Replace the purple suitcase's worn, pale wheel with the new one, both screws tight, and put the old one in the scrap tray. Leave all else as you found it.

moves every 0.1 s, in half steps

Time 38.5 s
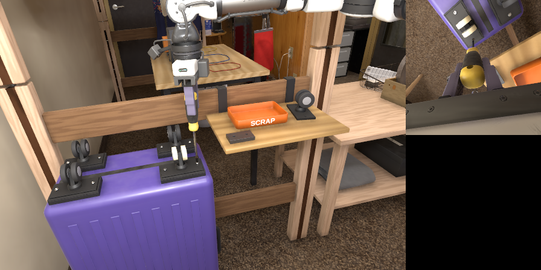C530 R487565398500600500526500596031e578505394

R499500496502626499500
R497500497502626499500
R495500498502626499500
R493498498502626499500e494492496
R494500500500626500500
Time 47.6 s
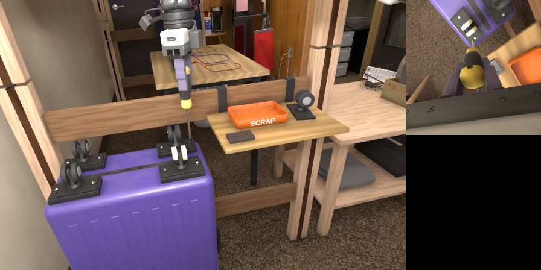C530 R483549397500600500533500594031e573496390

R442488485503624501500
R437498484503624501500
R437504484501626502500
R440514485500626500500
R448526491502624499500
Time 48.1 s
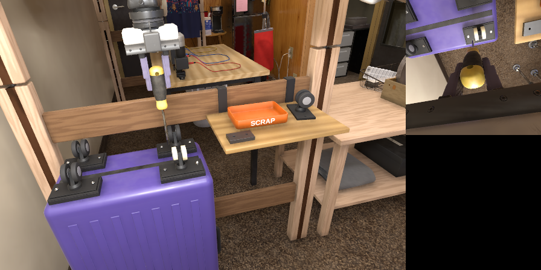C530 R467548394500600500599500513031e557495381

R462542494502624499500
R478554499503624501500
R490558501503620501500
R495554504500610500500
R497538503500582500500
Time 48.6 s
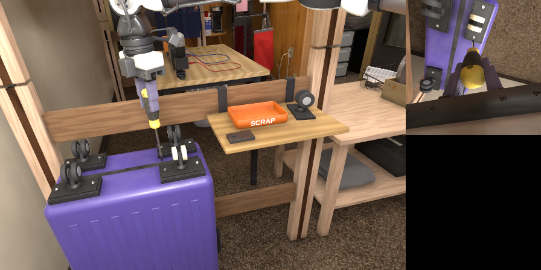C530 R462561393500600500561500421031e551500378

R499522503500552500500
R500510500500526500500
hold
hold
hold
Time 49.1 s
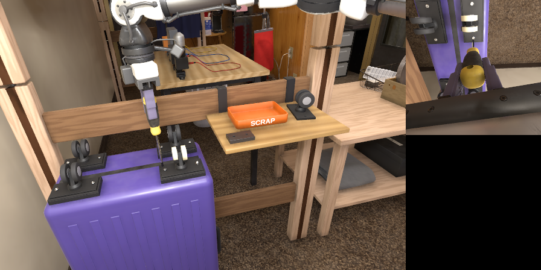C530 R461564394500600500539500408031e551501378

R506502500
R510506499
R508508499
R503508501
R500510500
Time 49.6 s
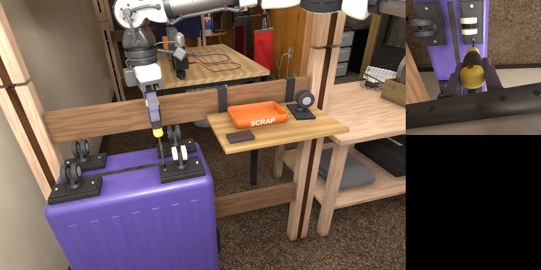C530 R463566393500600500540500408031e552501380

R500512500
hold
hold
R501504497500454500500
R502504495500406500500
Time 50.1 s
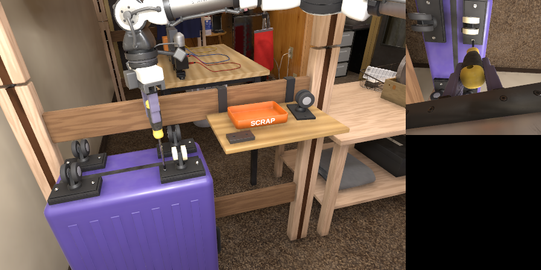C530 R463567393500600500557500418031e552501380

R504504494500380500500
R505504496498378501500
R506504498497376499500
R506504498497376499500
R506504500498376501500
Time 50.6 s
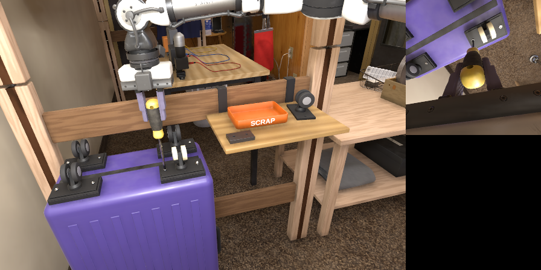C530 R464567392500600500600500499031e554503382

R506504500498378501500
R505502502497378499500
R505502502499376498500
R503500503500376500500
R504500505498378501500
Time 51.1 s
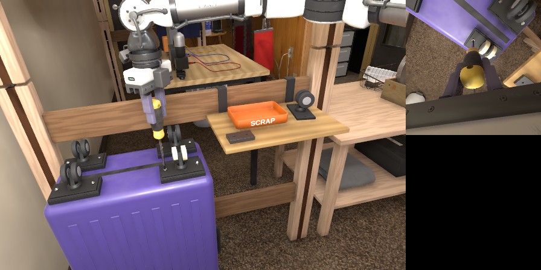C530 R465567393500600501539500592031e555506383

R502500506497378499500
R502500506497378499500
R499500504500378500500
R499500504500378500500
R498500505497378499500
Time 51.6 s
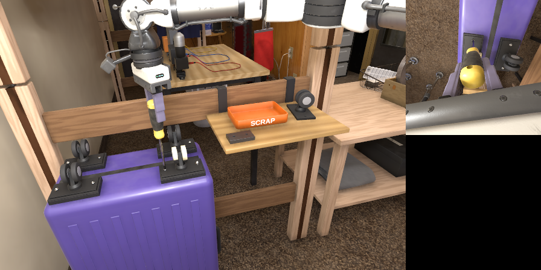C530 R465567394500600500438499578031e556508384

R496500506497380499500
R495500504500380500500
R496500501500378500500
R496500499500378500500
R494500500500378500500
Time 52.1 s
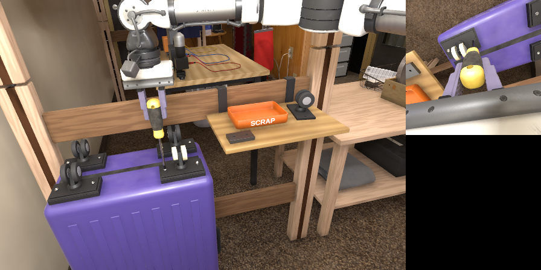C530 R464567395500600500401500484031e554510383

R496500499500378500500
R495500498500378500500
R495500498500378500500
R495500498500386500500
R497496499500426500500
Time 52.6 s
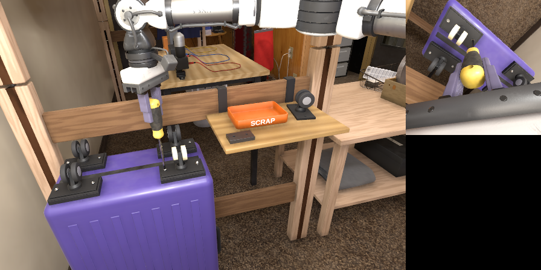C530 R463567394500600500455500411031e553511382

R500492500500478500500
R501490502500544500500
R503492503500594500500
R503496503502620499500
R505498502502624499500
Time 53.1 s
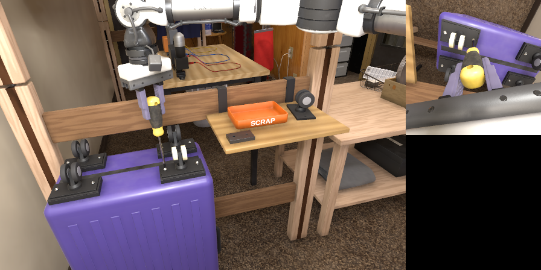C530 R463565395500600500417500444031e553510382

R505500502502624499500
R507500502501626502500
R506500500501626502500
R506500498500626500500
R505500496500626500500
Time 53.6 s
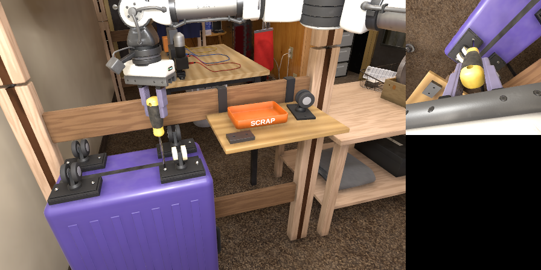C530 R465565395500600500408500539031e555509383

R505498496502626499500
R504498494502624499500
R502500495500624500500
R500500494500626500500
R501500496502626499500
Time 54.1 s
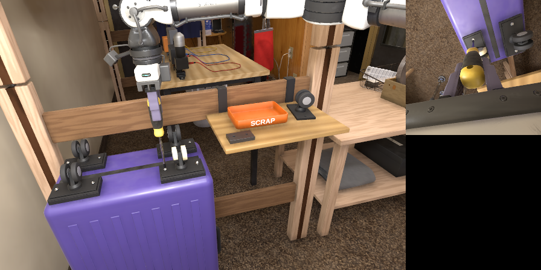C530 R465565394500600500504500600031e556507384

R498498494502626499500
R496500495502626499500
R496500495500626500500
R497500497500626500500
R495498498502626499500
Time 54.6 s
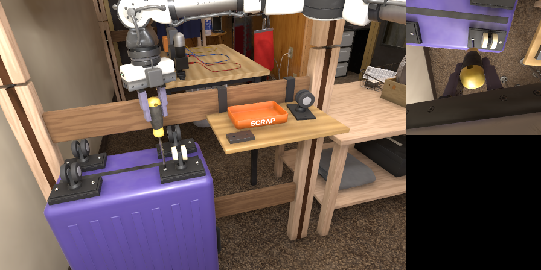C530 R465565393500600500591500541031e555504382

R493498498502626499500
R494500500502626499500
R496500501502618499500
R498506501500576500500
R498510501500530500500
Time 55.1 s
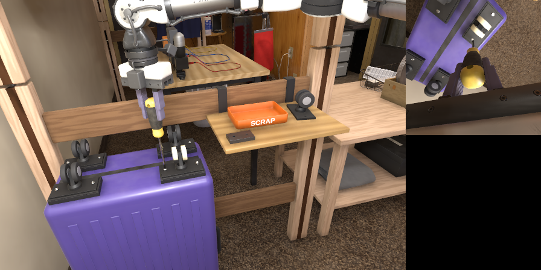C530 R463566392500600500590500457031e553502381

R501510502500506500500
R500504500
hold
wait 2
R502502499500450500500
R506502498500400500500
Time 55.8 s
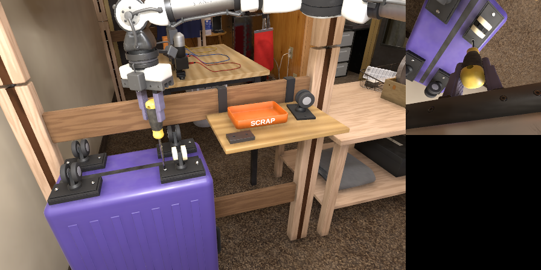C530 R463567393500600500594500465031e553503381

R506502498498376501500
R506502500497374499500
R505502502497374499500
R505502502498374501500
R505502502498374501500
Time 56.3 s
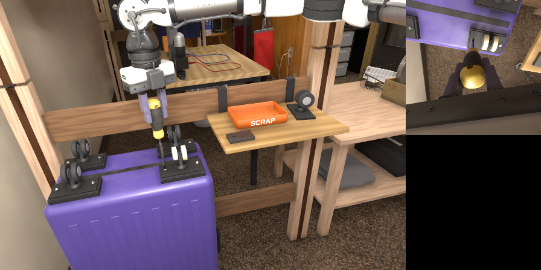C530 R465567393500600500581500559031e555505383

R503502503500374500500
R501502504499374498500
R502502506497374499500
R500502506497374499500
R500502506498372501500
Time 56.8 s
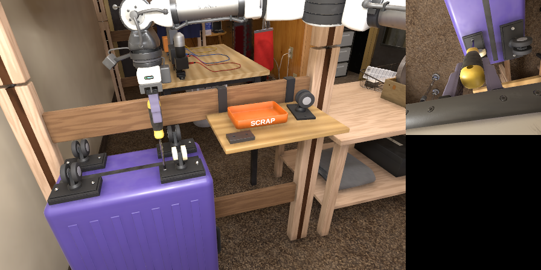C530 R465567394500600500473500596031e555508384

R498502505498372501500
R498502505497374499500
R495502504499374498500
R494502502500374500500
R494502500500374500500
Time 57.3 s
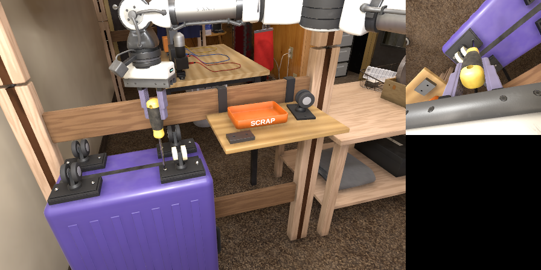C530 R464567395500600500402500518031e554510383

R494502500500374500500
R493502498500374500500
R495502498498374501500
R495502498500374500500
R497500497500382500500
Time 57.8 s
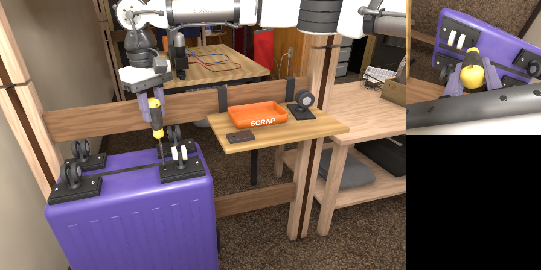C530 R463567395500600500440500420031e553511382

R497498497500422500500
R498494501500476500500
R501490502500542500500
R503490503500594500500
R504496505502620499500
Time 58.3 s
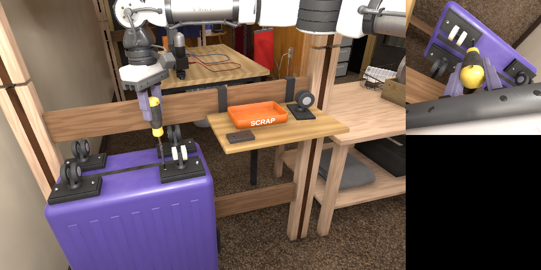C530 R463565395500600500442500419031e553511382

R504498505502626499500
R505500502500626500500
R506500500501626502500
R506500500502626499500
R505498496502624499500
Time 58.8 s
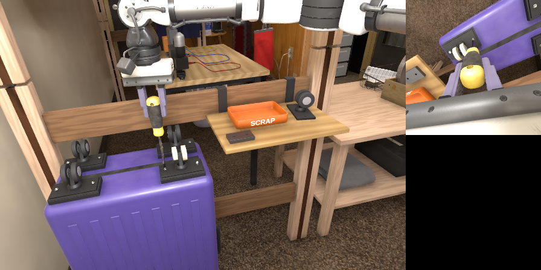C530 R464566395500600500401500515031e554509383

R505498496500624500500
R505500496501626502500
R503500497500626500500
R502500495502626499500
R502500493502626499500
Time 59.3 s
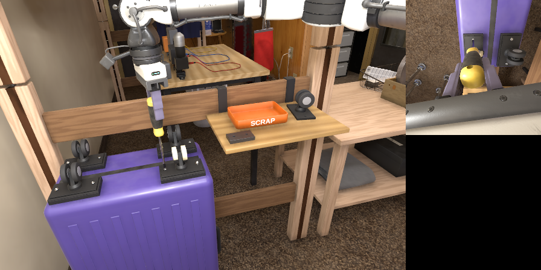C530 R465565394500600500469500595031e555507383

R500500494502626499500
R499498496500626500500
R498498494500626500500
R496498495502626499500
R496500495502624499500
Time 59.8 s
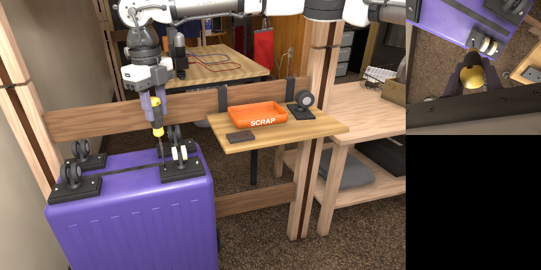C530 R465565393500600500563500578031e555505383

R495500498502624499500
R496500499500626500500
R494500500500626500500
R494500502502618499500
R496506501502576499500
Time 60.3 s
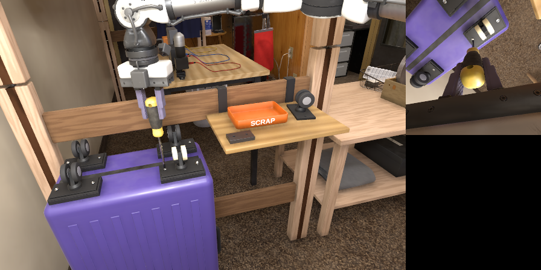C530 R464565392500600500598500480031e553503381

R500510500500532500500
R500510500
hold
hold
R502502499500452500500
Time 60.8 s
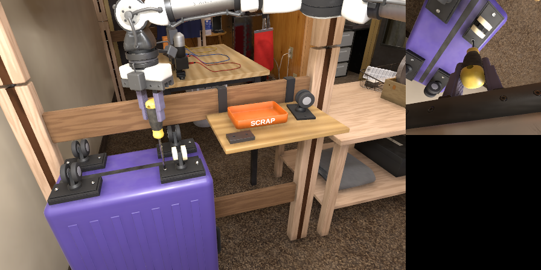C530 R463567393500600500590500457031e553503381

R506502498500402500500
R506502498498376501500
R506502500498374501500
R505502502497374499500
R505502502499374498500
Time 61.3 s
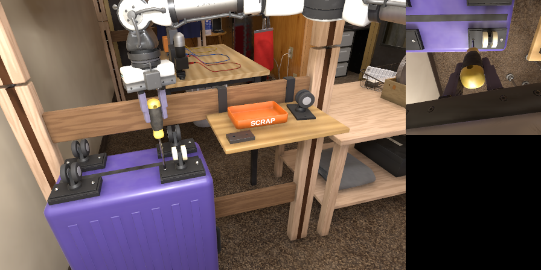C530 R465567393500600500586500552031e555505383

R505502502498374501500
R504502505498374501500
R502502506497376499500
R500502506499376498500
R499502504500374500500
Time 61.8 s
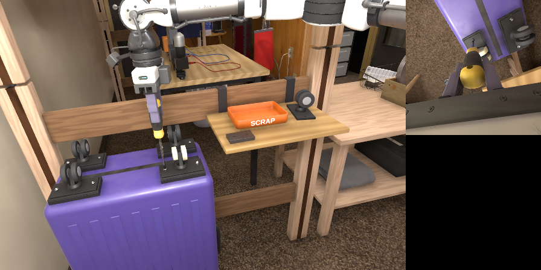C530 R465567394500600500493500600031e555507383

R500502506498374501500
R498502505497374499500
R496502506497374499500
R495502504500374500500
R494502502498376501500
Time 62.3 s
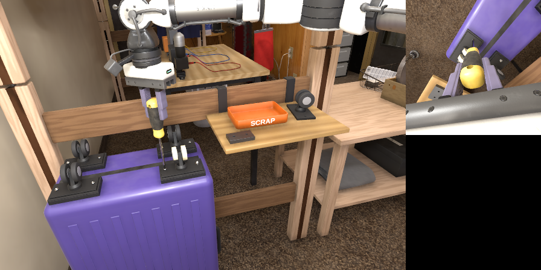C530 R465567395500600500408500538031e555509383

R494502500500376500500
R494502500500374500500
R495502498500374500500
R495502498498374501500
R494502496500374500500
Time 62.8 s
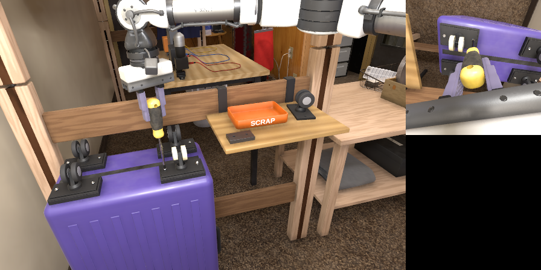C530 R463567395500600500424500435031e553511382

R496502495500382500500
R497498497500424500500
R500494500498476501500
R501492502500542500500
R503490503500594500500
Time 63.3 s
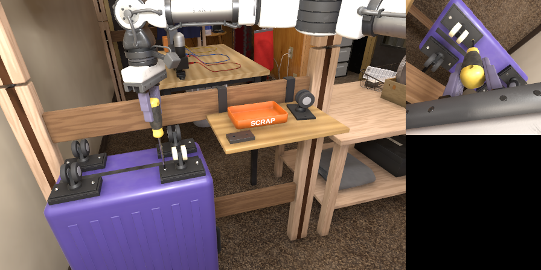C530 R463566394500600500459500409031e553511382

R504494505502620499500
R504498505502626499500
R505500502500626500500
R506500500501626502500
R506500500502626499500
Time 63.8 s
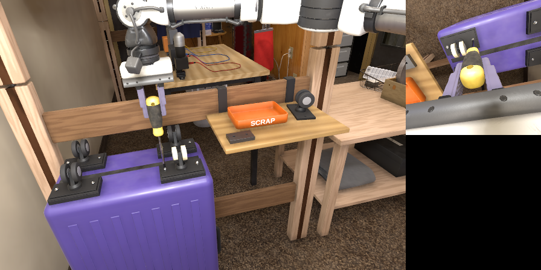C530 R464565395500600500400500494031e554509383

R506500498502624499500
R505498496500624500500
R505498496501626502500
R503498497502626499500
R502500495502626499500
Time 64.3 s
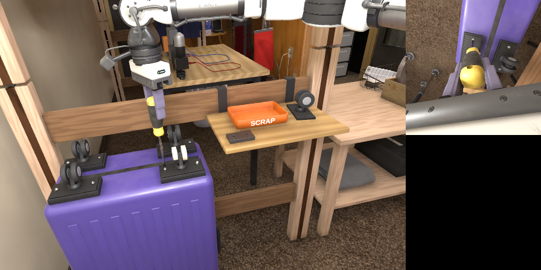C530 R465565394500600500449500586031e555507383

R502500493500626500500
R500500494500626500500
R499500496500626500500
R496500495502626499500
R497498497502626499500
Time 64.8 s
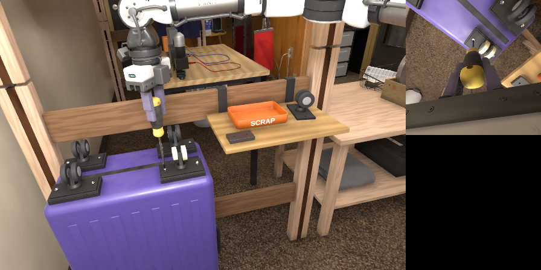C530 R465565393500600500554500584031e555505383

R496498495502626499500
R495500498502626499500
R493500498502624499500
R494500500500624500500
R496500499500618500500
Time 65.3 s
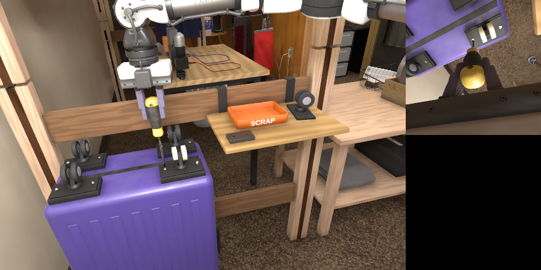C530 R464565392500600500600500490031e553503381

R498506501500578500500
R500510500500532500500
R500510500
R500504500
hold
hold
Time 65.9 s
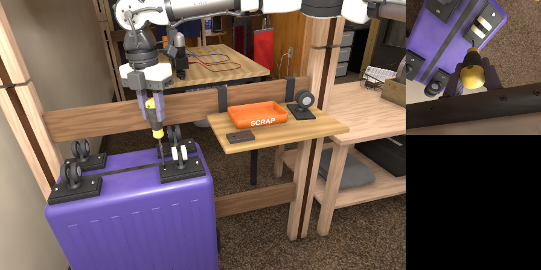C530 R463566393500600500590500457031e553503381

R502502499500452500500
R506504498500402500500
R506504498498376501500
R506502500498374501500
R505502502497374499500
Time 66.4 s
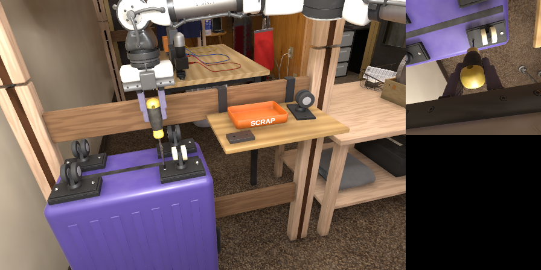C530 R464566392500600500595500531031e555504382

R505502502497374499500
R505502502498374501500
R504502505498374501500
R502502506498374501500
R500502506497374499500
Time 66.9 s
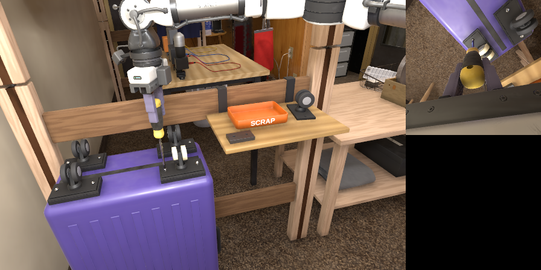C530 R465566394500600500515500599031e556507383

R499502504500374500500
R499502504498374501500
R498502505498374501500
R496502506497374499500
R495502504499374498500
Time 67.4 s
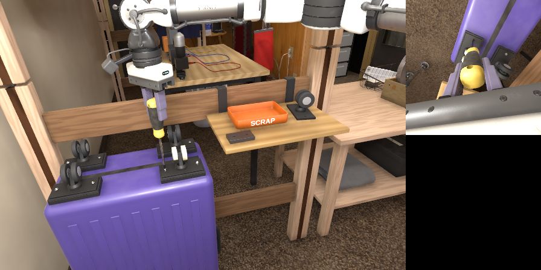C530 R465566395500600500418500558031e555509383

R494502502498374501500
R494502500498374501500
R494502500498374501500
R495502498500374500500
R495502498500376500500
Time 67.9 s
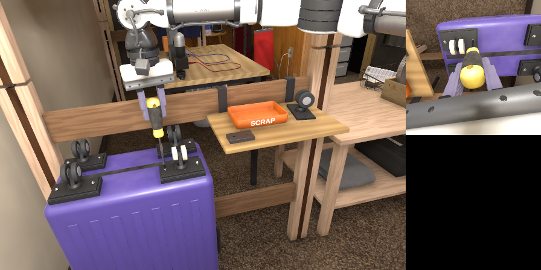C530 R463566395500600500412500453031e553511383

R494502496500376500500
R496502495498382501500
R497498499498422501500
R500494500498476501500
R501492502500544500500
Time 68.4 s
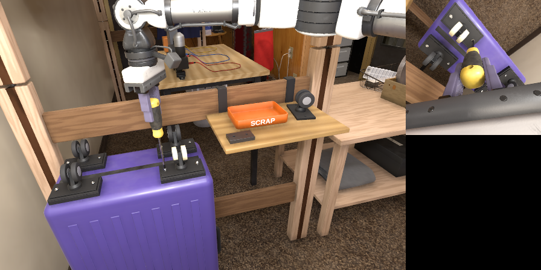C530 R463566394500600500469500405031e552511382

R503490503502594499500
R504494505502620499500
R506498504500624500500
R505500502500626500500
R507500502502626499500
